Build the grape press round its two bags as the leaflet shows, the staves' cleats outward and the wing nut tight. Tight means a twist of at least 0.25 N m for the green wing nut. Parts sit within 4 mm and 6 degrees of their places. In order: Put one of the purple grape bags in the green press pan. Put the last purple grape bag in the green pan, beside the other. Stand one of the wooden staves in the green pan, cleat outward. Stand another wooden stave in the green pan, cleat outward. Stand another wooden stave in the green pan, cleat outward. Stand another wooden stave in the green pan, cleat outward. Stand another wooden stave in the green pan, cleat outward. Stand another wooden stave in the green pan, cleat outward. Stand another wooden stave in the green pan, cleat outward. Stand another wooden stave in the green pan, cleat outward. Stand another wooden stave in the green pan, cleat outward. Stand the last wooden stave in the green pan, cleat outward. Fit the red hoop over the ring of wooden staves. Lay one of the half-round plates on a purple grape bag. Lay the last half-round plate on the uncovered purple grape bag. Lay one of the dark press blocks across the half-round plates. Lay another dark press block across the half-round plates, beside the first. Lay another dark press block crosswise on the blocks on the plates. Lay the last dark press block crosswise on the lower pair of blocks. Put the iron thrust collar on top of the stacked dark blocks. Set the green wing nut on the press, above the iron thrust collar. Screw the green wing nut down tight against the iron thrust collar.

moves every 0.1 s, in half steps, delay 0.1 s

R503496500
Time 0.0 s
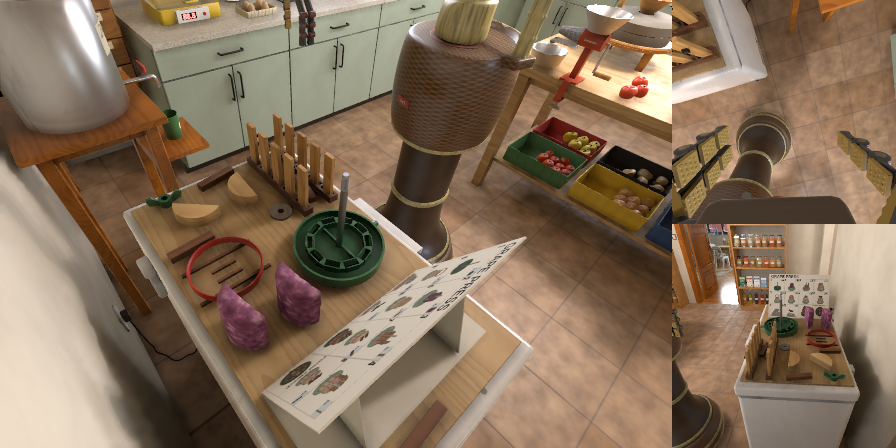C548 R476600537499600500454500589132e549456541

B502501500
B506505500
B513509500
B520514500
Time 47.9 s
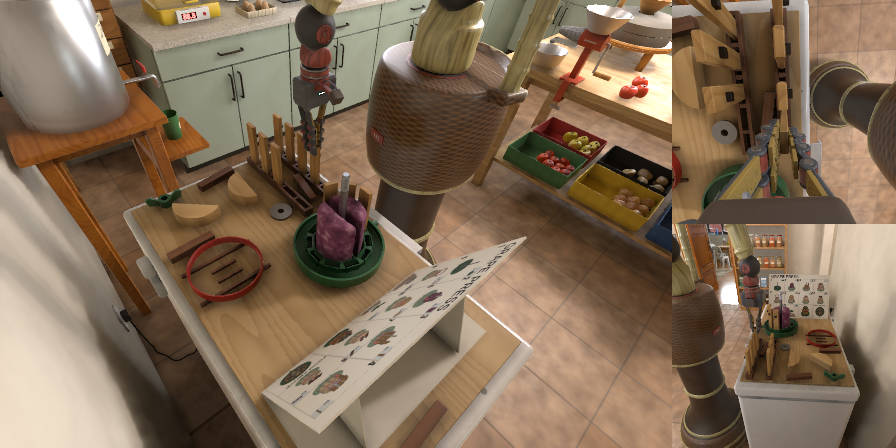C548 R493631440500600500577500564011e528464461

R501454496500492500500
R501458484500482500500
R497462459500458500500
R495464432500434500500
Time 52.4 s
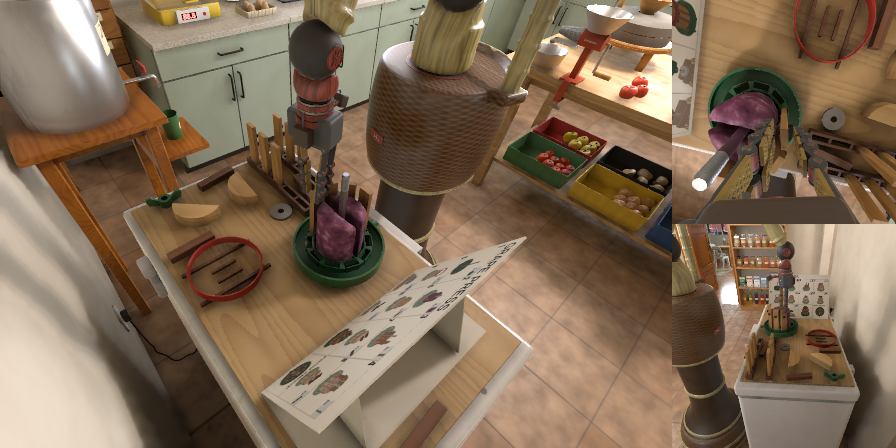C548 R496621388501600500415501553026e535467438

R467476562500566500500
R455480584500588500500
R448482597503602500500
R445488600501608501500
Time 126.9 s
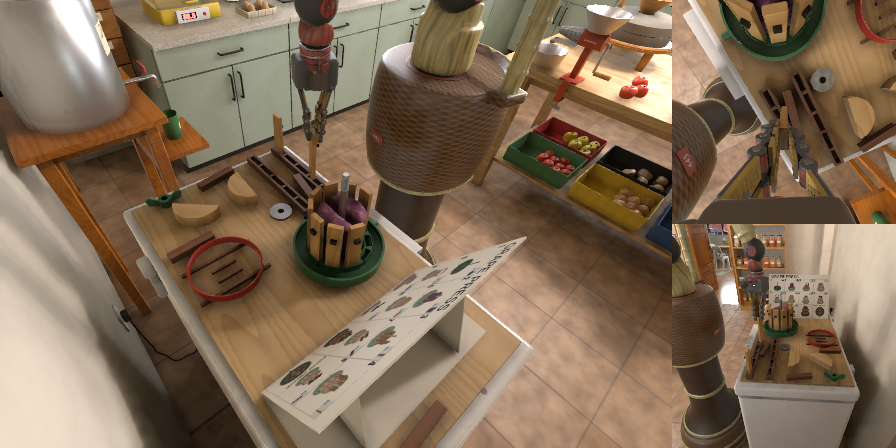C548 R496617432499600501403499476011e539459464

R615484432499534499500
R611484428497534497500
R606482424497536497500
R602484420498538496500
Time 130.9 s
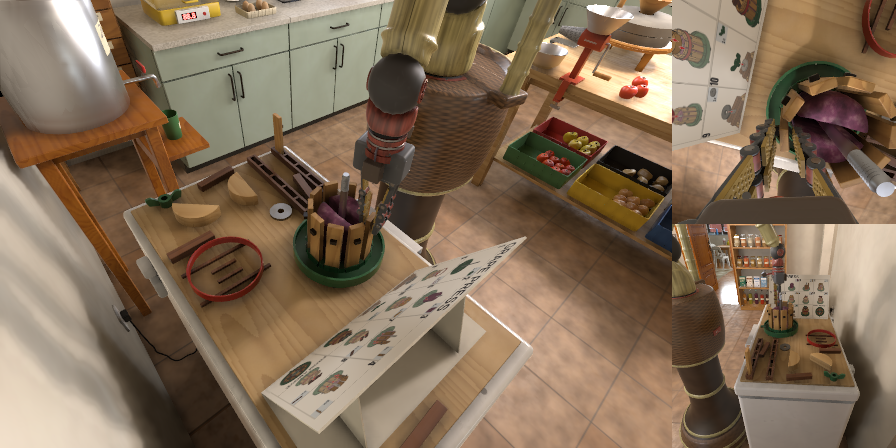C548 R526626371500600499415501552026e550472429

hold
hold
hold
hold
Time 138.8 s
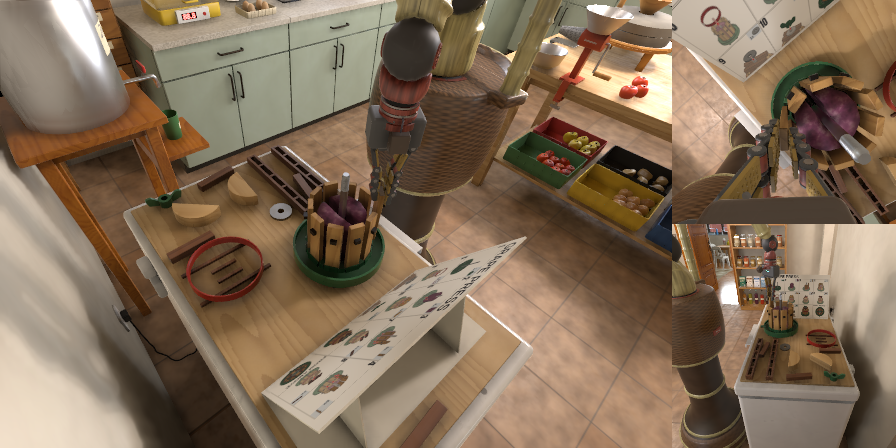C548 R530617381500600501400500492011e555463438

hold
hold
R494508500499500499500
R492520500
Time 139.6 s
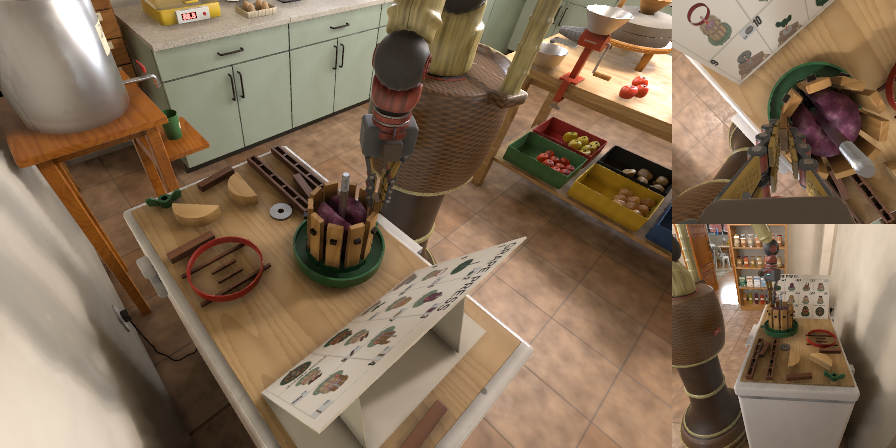C548 R528622381501600500400501493011e552466436

R502514504
R501504501500500500500
R501498501
hold
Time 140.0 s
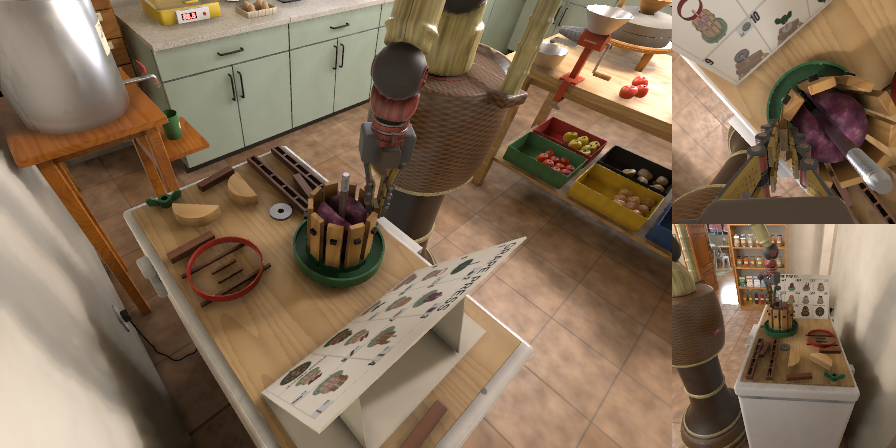C548 R529626381501600500400501492017e551469433

hold
hold
hold
hold
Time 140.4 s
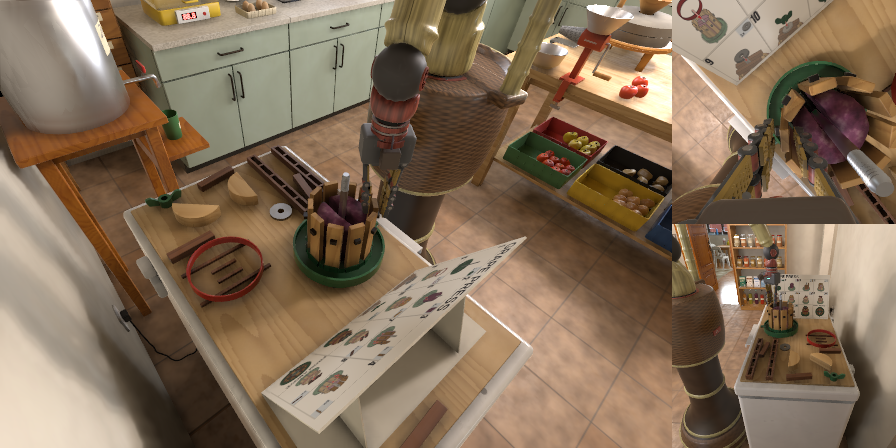C548 R529626381501600500400501492026e551468434

hold
R500496506
hold
hold
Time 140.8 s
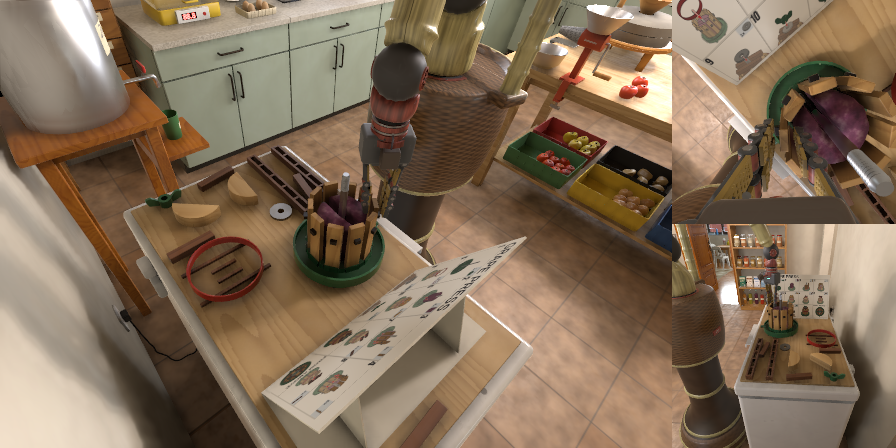C548 R528626381501600500400501492026e551468434

hold
R501478501
R500460503
R492454509499508501500
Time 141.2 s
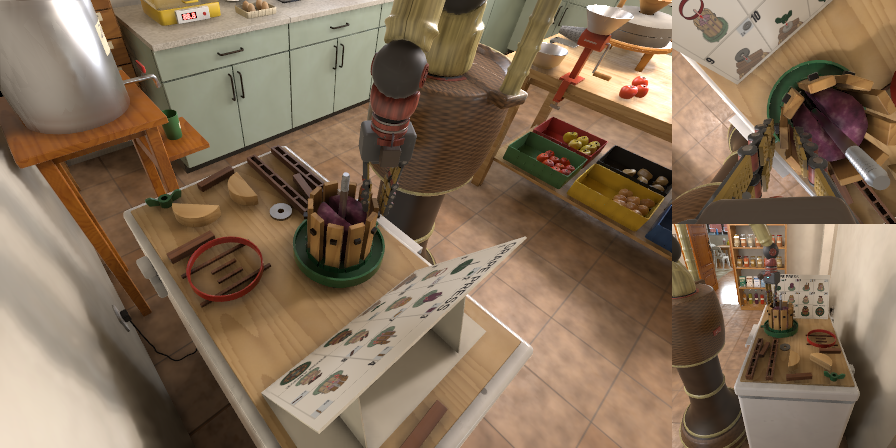C548 R528622381501600499400501492026e552466436

R482462522500518500500
R457466537501542499500
R430466552501564499500
R403468560501584501500
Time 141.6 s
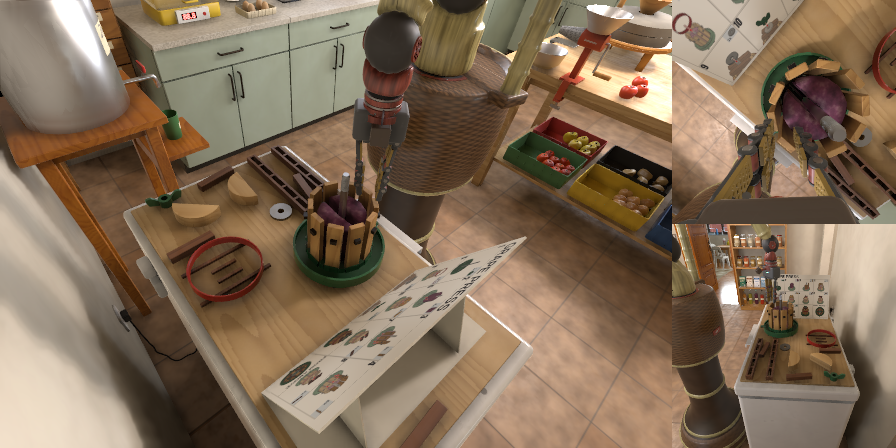C548 R523616386501600499401501512026e552463441

R389474563501596501500
R377484550501598501500
R371498530503594500500
R369516503504588501500
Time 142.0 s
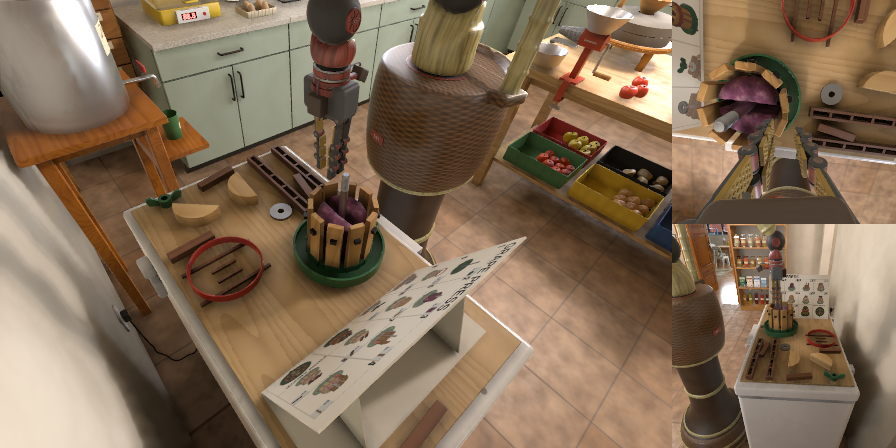C548 R500612397501600499428502569026e543461448

R372532482503582503500
R387554466502582504500
R404572457502584504500
R426592453502586504500
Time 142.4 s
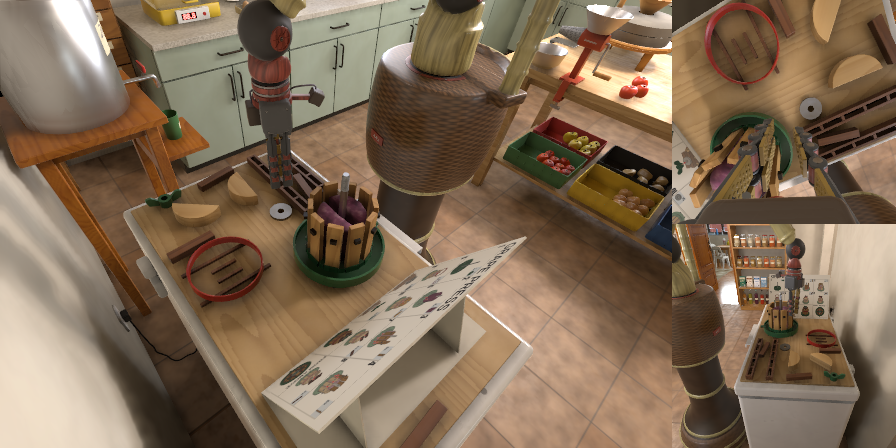C548 R475620392501600500479500598026e527471443

R442604451502588504500
R453608454499584504500
R457600458499576504500
R468576470497556503500
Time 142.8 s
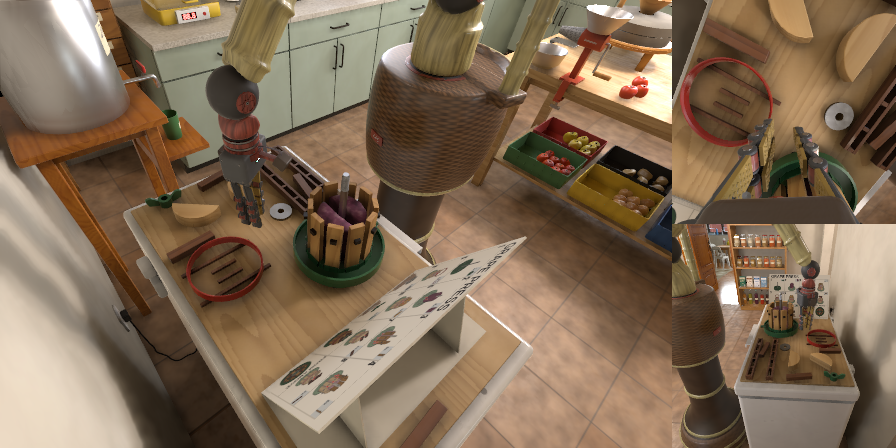C548 R463641382501600501537499593026e514490431

R480548481497534503500
R493520493497516503500
hold
hold
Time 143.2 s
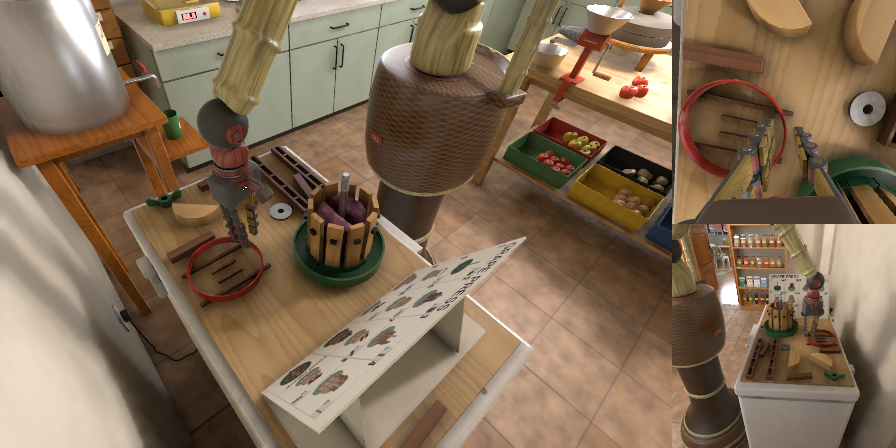C548 R459650379501600501556499583026e509501426

R501498501
hold
hold
R504506498
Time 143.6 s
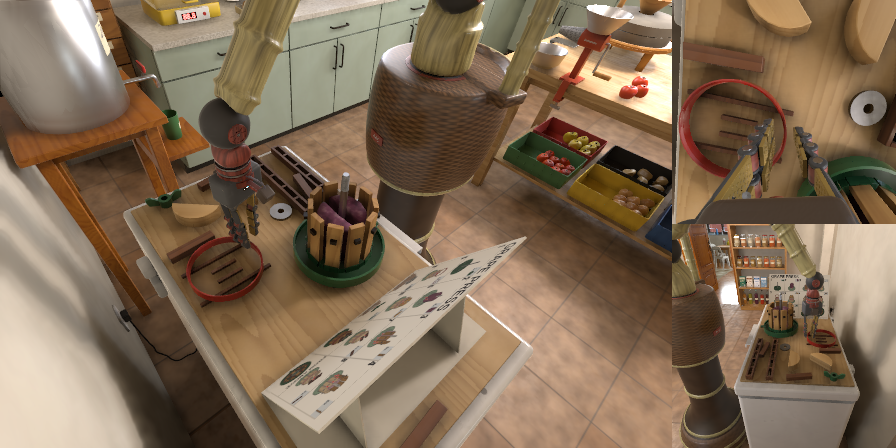C548 R459650379500600500556500583026e509501426

R506512497
R507520498500502500500
R503520500
R501520501
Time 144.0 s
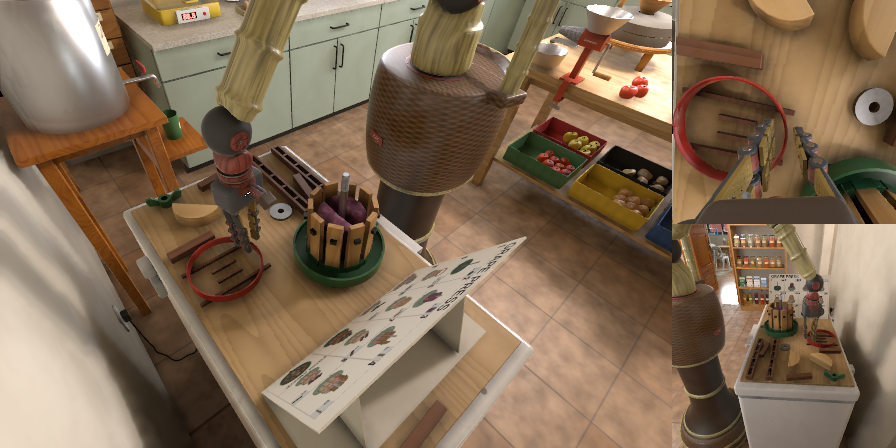C548 R459654378500600500557500582026e509503425

R500518503
R502512504
hold
hold
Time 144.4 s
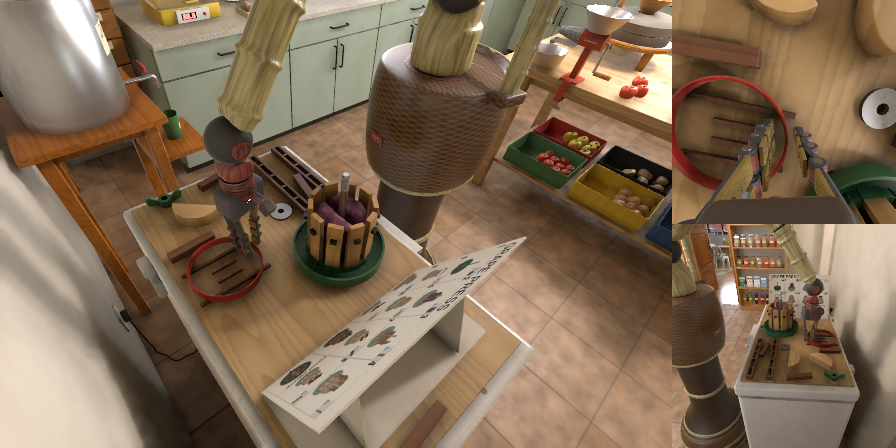C548 R459657378500600500557499582026e508506424

R500494503499500501474
hold
hold
hold
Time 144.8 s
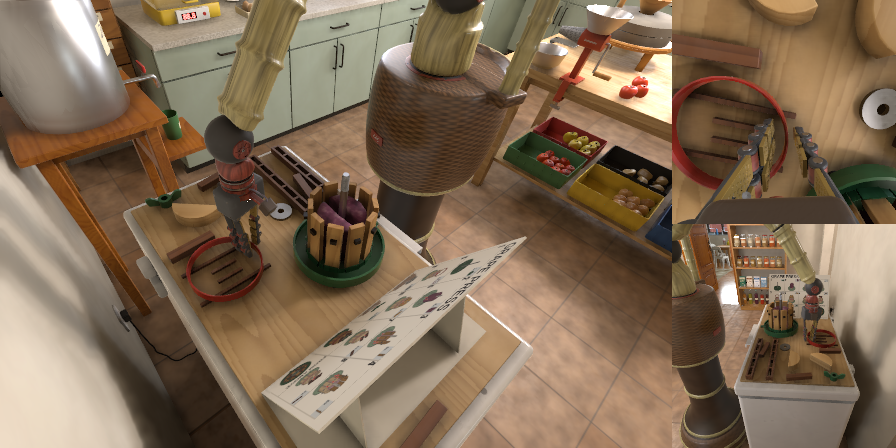C548 R459657378500600500557500582024e508506424

hold
hold
R501496501
hold
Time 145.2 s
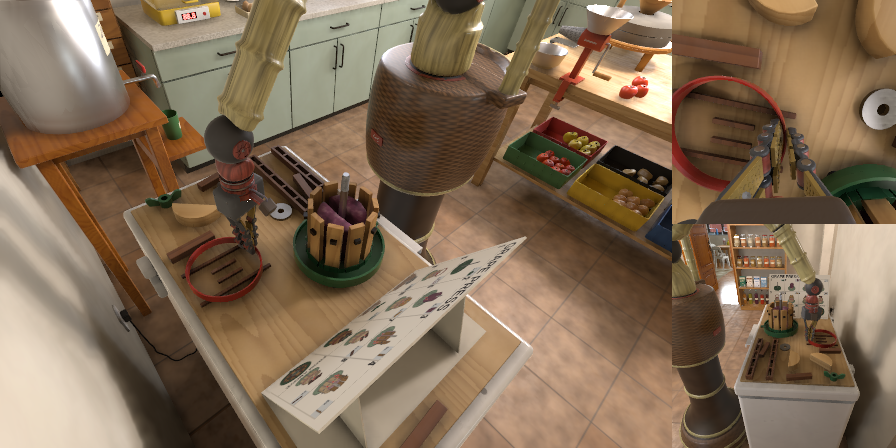C548 R459657378500600500557500582007e508506424

hold
hold
R500478503
R504456504
R517426502
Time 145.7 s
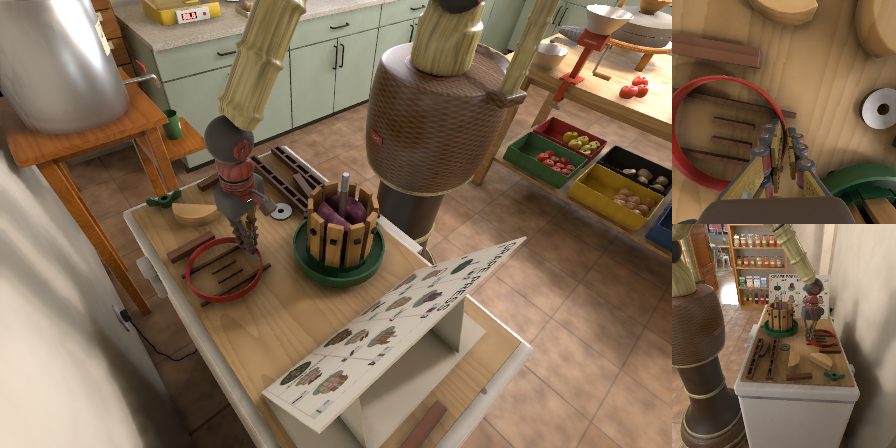C548 R459655378500600500557500582007e509504425

R538406506
R554386507
R564376511
R566372512
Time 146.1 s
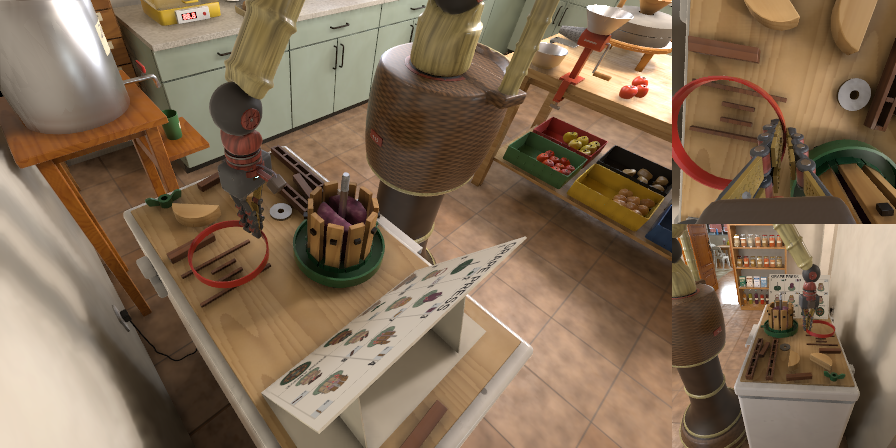C548 R467637379499600500557501582006e519486430

R566374512
R567374513
R571376515
R580382520
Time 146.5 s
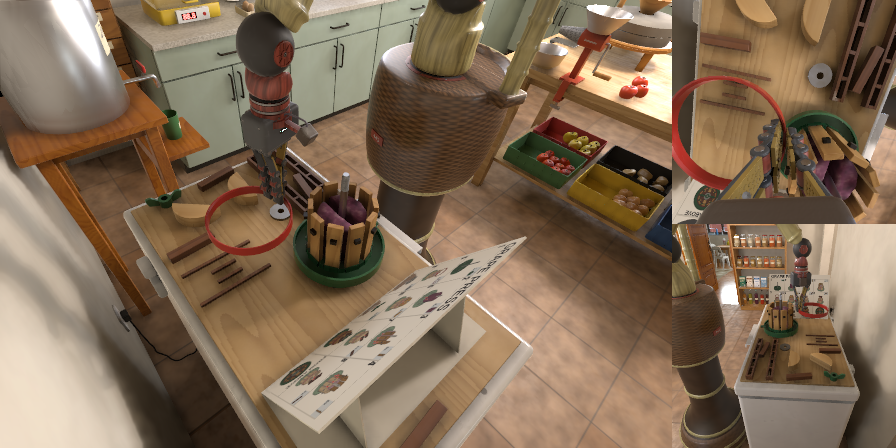C548 R479615380499600500557501582006e530472437

R590394524
R599422529
R604454535
R606496539
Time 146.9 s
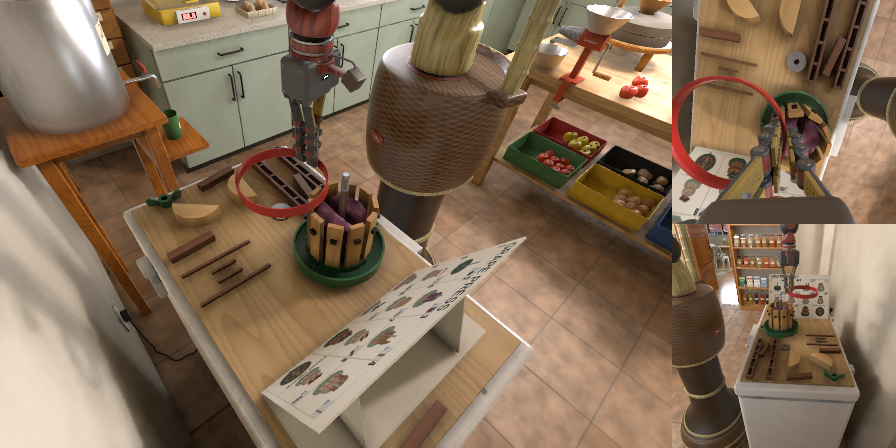C548 R496595384499600499557501582006e546457449

R601532542
R588570544
R569588540
R545582531
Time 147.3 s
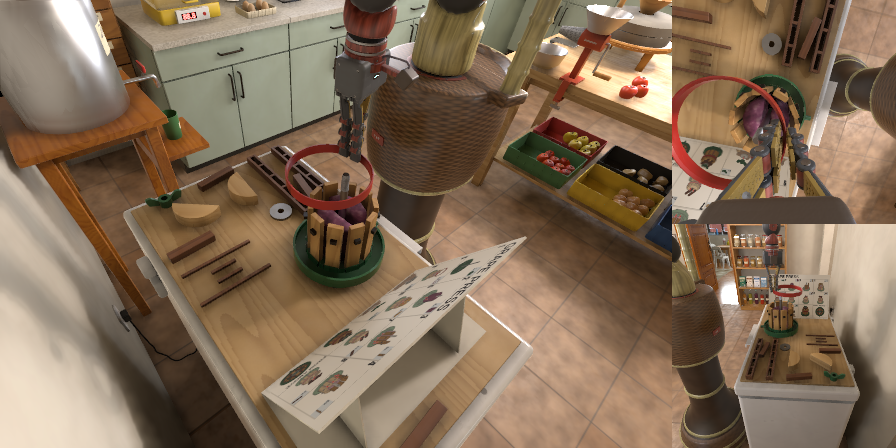C548 R516601392499600500557500582006e554455453

R523558522
R510526512
hold
R503494503
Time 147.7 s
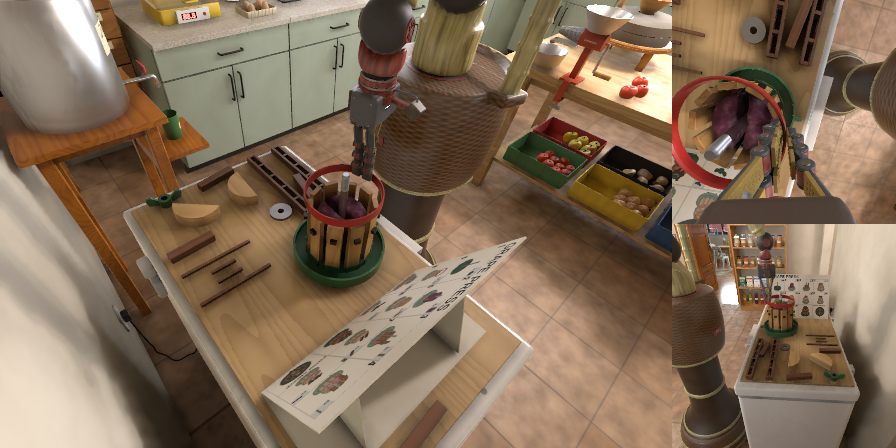C548 R522614396500600501557499582006e553459448

hold
hold
R497502500500500500500
R496506499503500497500
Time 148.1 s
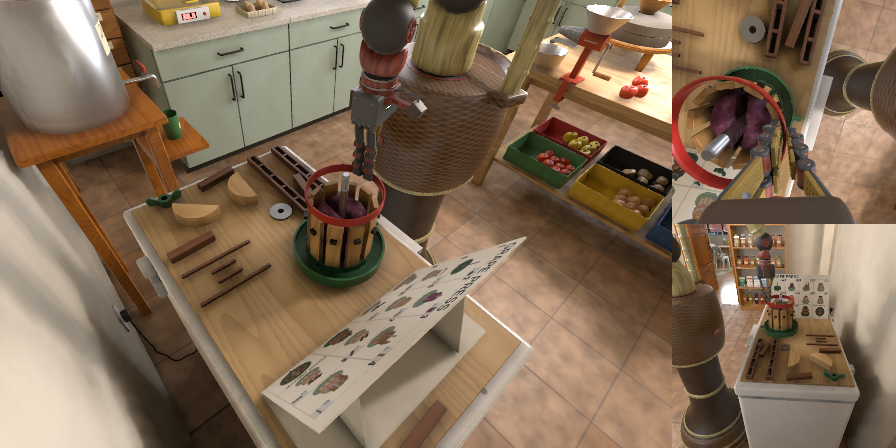C548 R523614396500600500557500582006e553459448

R497512500507500496500
R499516499510500493500
R500516500514498491500
R499514501515500490510
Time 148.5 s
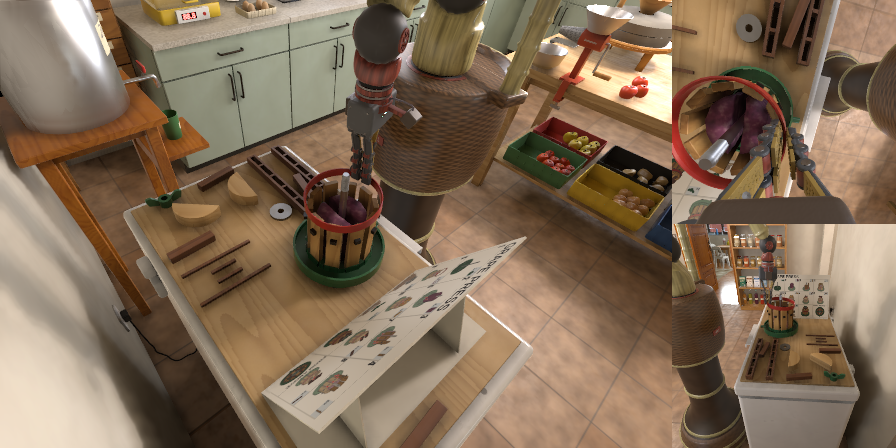C548 R522617395504600505557494582007e550462444

R500506503510500493508
hold
hold
R502496504499500501500
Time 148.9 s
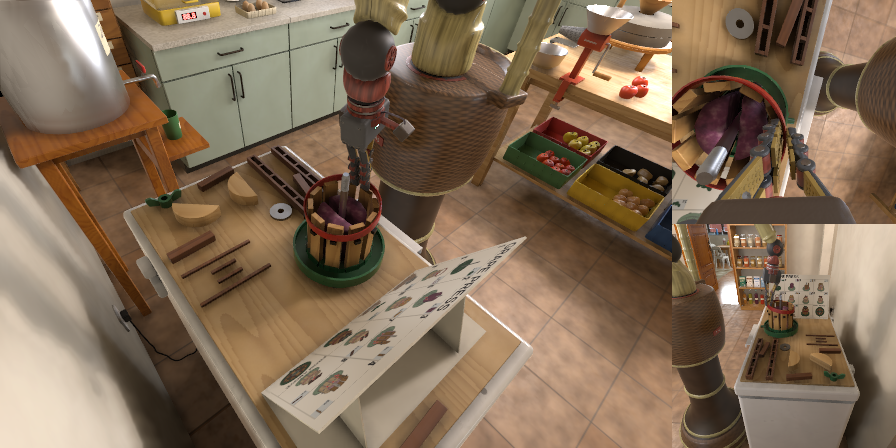C548 R522620395509599513556484581007e547465439

R500496503
hold
hold
hold
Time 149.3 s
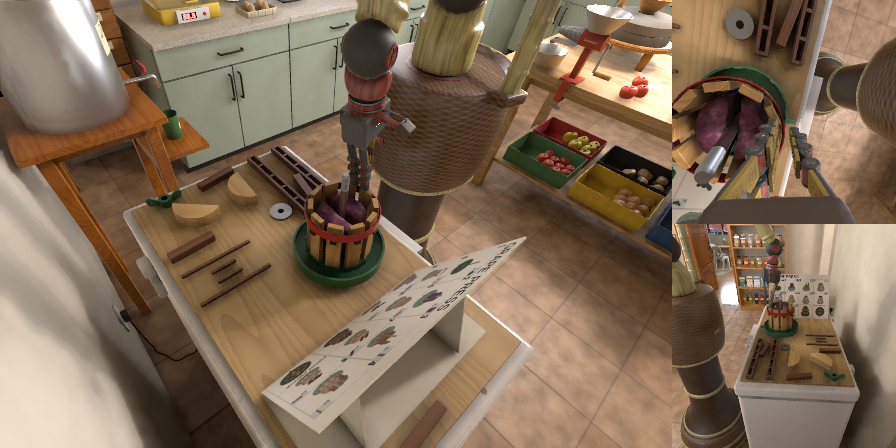C548 R522619395509599513556485581015e547465439

hold
hold
hold
R496488504499502501500
R486480506499506501540
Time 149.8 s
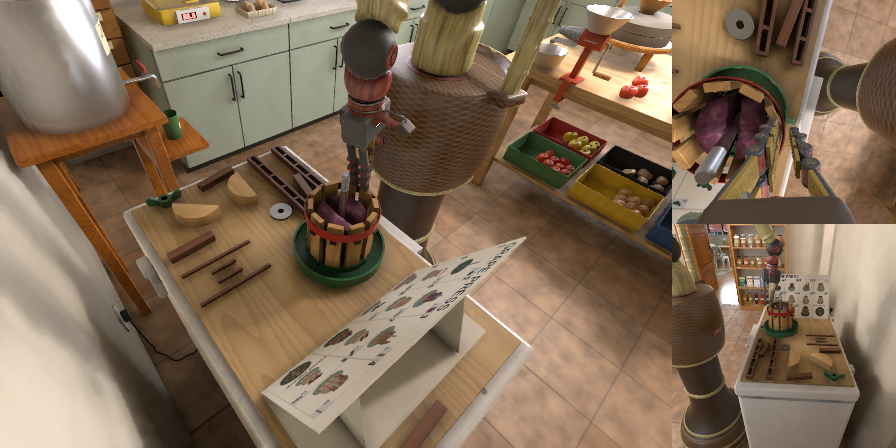C548 R522619395509599512556485581015e547465439

R458476513499518504540
R427480522500532506540
R395488528500544508540
R375496528500550508540
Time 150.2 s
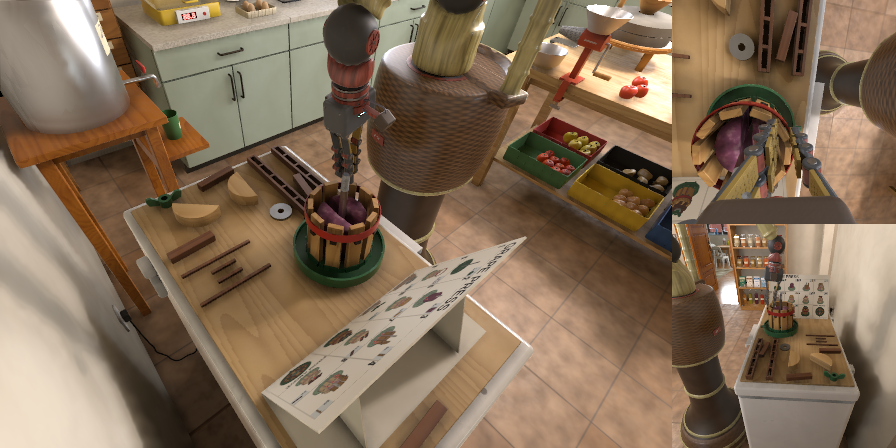C548 R508616399507599510572488569023e542464443

R368504527500550508540
R368514524500548508540
R372528520499542510540
R373538516497538509540
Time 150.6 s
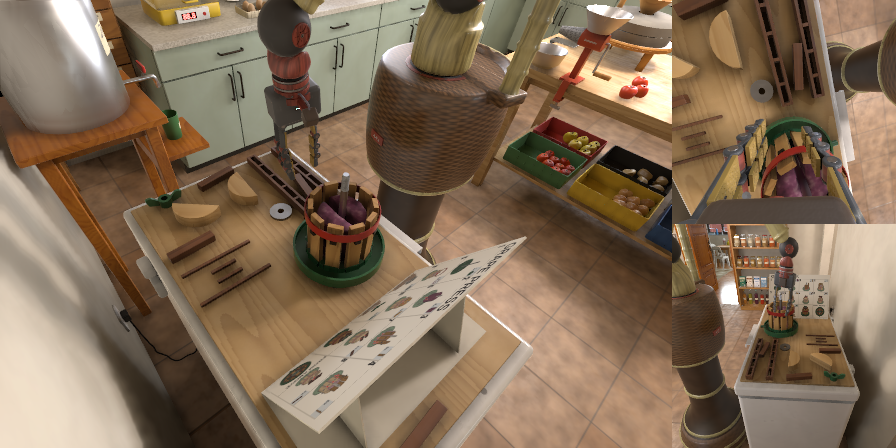C548 R485618403507599508589490544053e531468444

R376548510496532507540
R377556506496528507540
R380564503496524507540
R383566503496522507540
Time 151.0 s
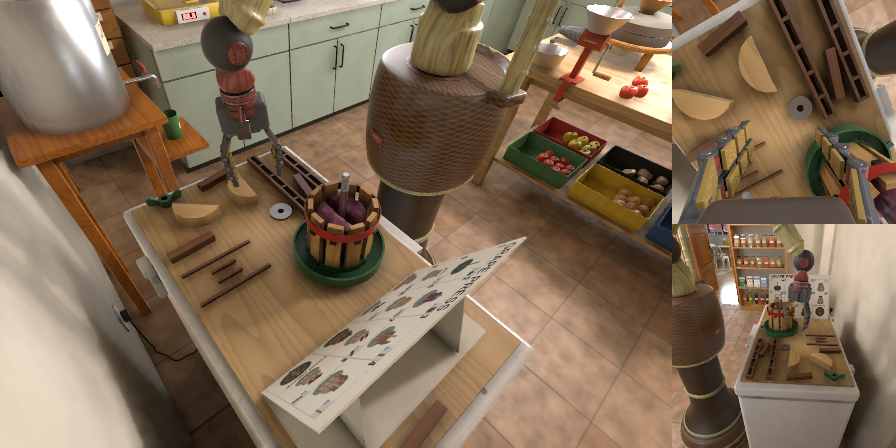C548 R459628404505600505597494524088e515479443

R383568503496522507539
R384568504496522507500
R388572502496520507500
R397570502496518507500
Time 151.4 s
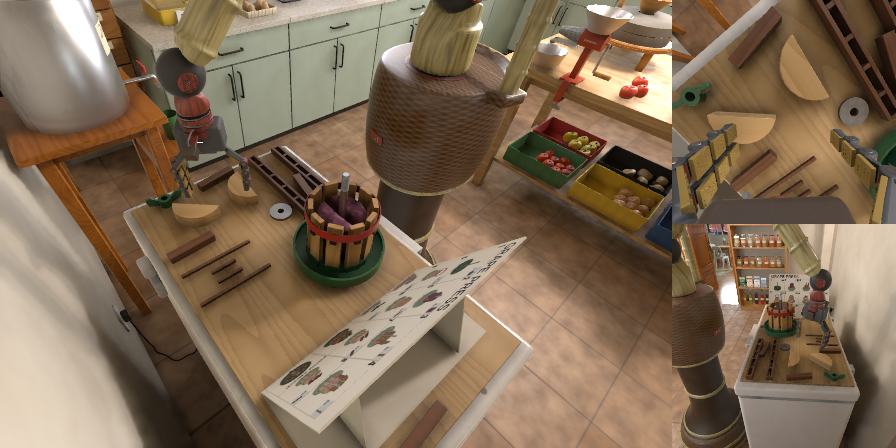C548 R436642405503600503600497508123e499496442

R422558501496514507500
R449538502497510506500
R479516499
R494502500
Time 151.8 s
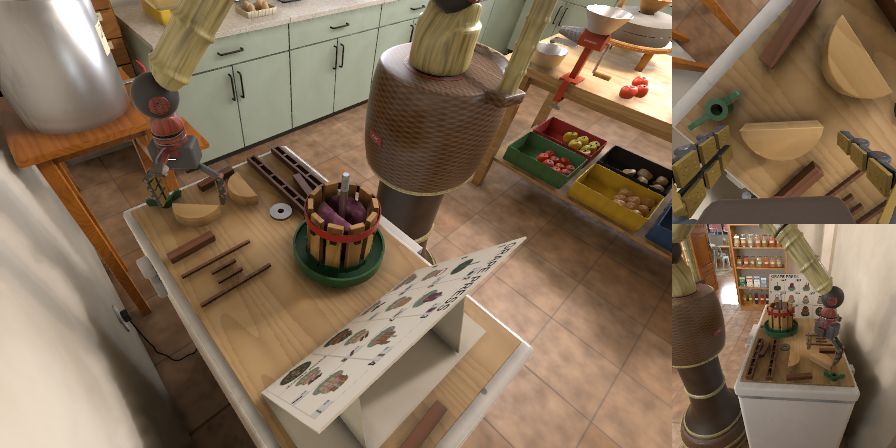C548 R421653405501600501600499499132e489512442

hold
hold
R501498501499500501500
hold
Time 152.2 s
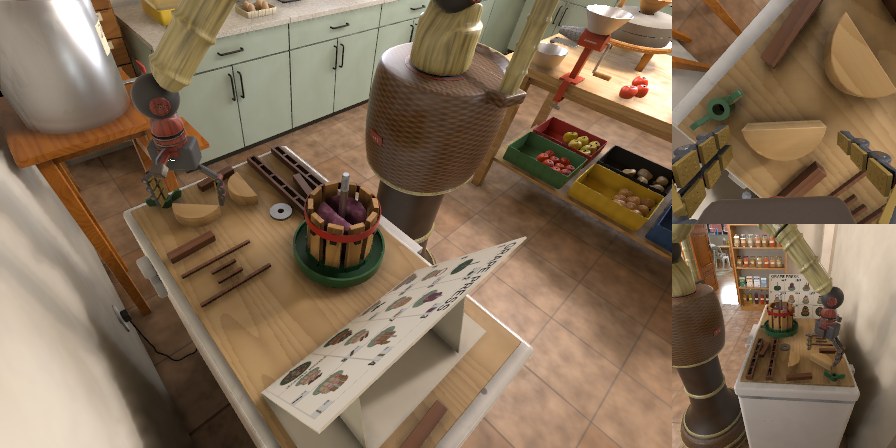C548 R421653405500600501600500499132e489513442

hold
R500510503
R500522503499500499471
R502520504
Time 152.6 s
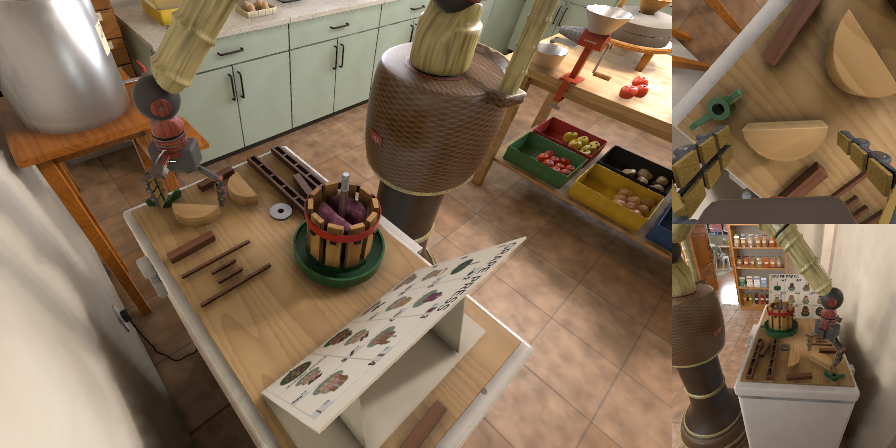C548 R421655405500600500600500499132e489513442

hold
R501496501499502501500
R503494503
hold
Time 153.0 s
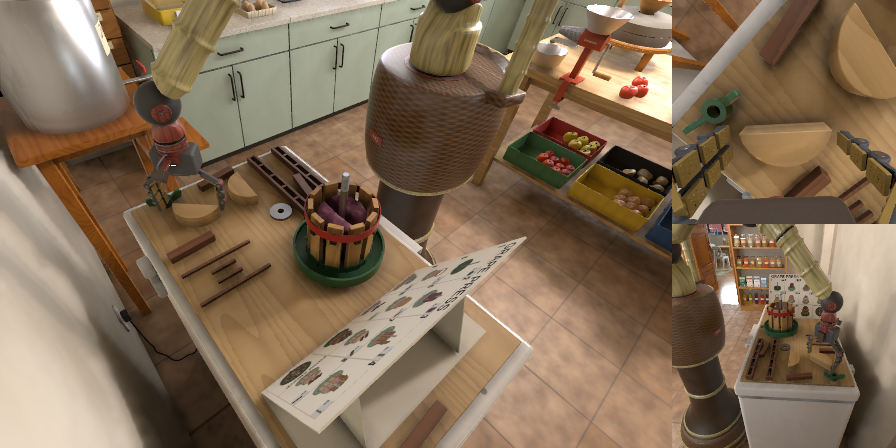C548 R421657404500600500600500498126e488515442

hold
hold
hold
hold
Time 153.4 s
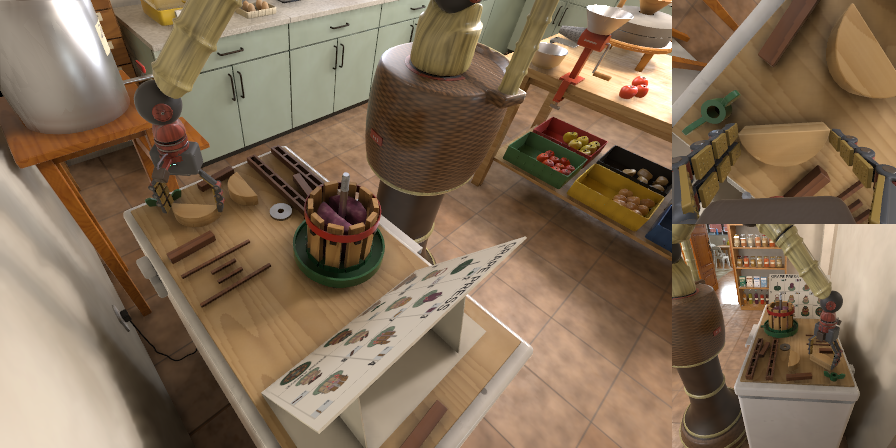C548 R421657405500600500600500498116e488515442

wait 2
R504486504500496500500
R512472505500492500500
R531454507500474500500
R557442512500454500500
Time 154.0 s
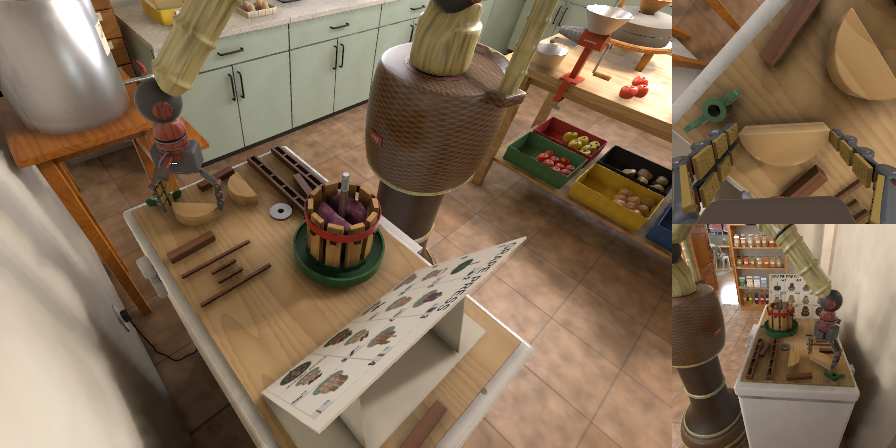C548 R421655405500600500600500501116e489513442

R587428518500430500500
R605420522500416497500
R614416522500408497500
R615418523501408496500
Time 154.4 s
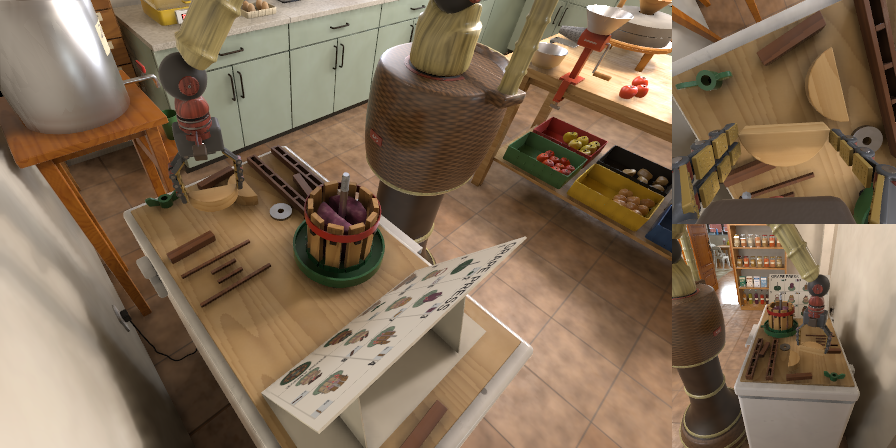C548 R437642407499600499590502544116e500495445

R614420522501408496500
R614420522501408496500
R617422519501408496500
R619424516503408497500
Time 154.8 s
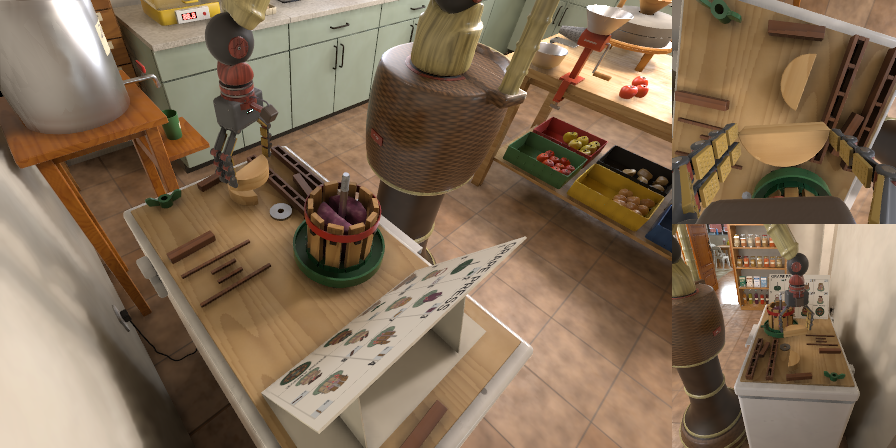C548 R460627411499600499545501589116e516476449

R626432511503410497500
R629444505501414496500
R630458493501418496500
R625470477500426497500
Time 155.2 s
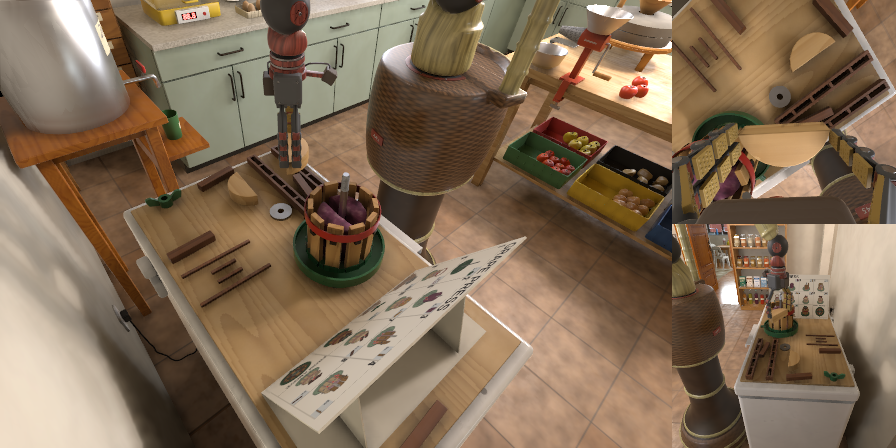C548 R485614413499600500484500599116e535462455

R613484452500438497500
R597496429500452497500
R574508403501468496500
R558514390500480497500
